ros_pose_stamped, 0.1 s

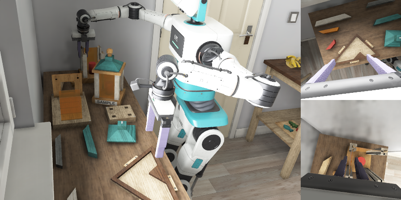R 571 -468 154, 4 -26 -97, -99 -15 0, 30. L 344 499 235, 6 0 -100, 2 -100 0, 128. Base. Camera 553 1229 816, -21 -84 -49, -98 20 8
right_pose: {position: {x: 0.5712, y: -0.4677, z: 0.1538}, orientation: {x: 0.751, y: -0.647, z: 0.102, w: 0.085}}
right_gripper: {position: 0.0301}
left_pose: {position: {x: 0.3445, y: 0.4991, z: 0.2346}, orientation: {x: 0.999, y: 0.012, z: 0.029, w: 0.000}}
left_gripper: {position: 0.1280}
base: {forward: 0.0000, left: 0.0000, turn_left: 0.000}

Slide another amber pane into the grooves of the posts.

right_pose: {position: {x: 0.5711, y: -0.4680, z: 0.1543}, orientation: {x: 0.750, y: -0.648, z: 0.102, w: 0.084}}
left_pose: {position: {x: 0.3444, y: 0.4991, z: 0.2347}, orientation: {x: 0.999, y: 0.012, z: 0.030, w: 0.000}}
